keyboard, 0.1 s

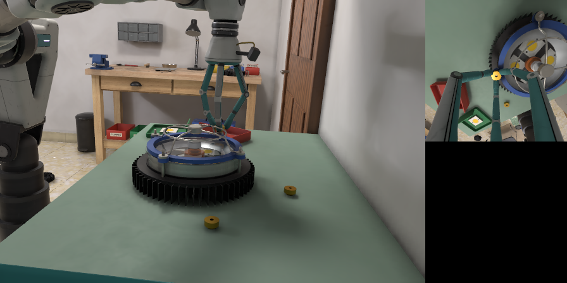R 26 192 797, 0 100 1, -94 0 -34, 18, tips 0 -15 198, 14 7 199, -14 8 199. Base. Camera 294, 1 28 96, 100 -4 0

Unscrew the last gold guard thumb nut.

> x15
